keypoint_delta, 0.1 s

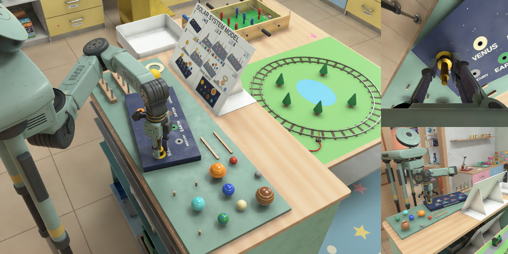R -109 966 910, 0 100 -1, 37 1 93, 28. Base. Camera 1029, 0 69 73, 100 0 0

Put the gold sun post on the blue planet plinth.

R499499500505500531495500473 B500500500
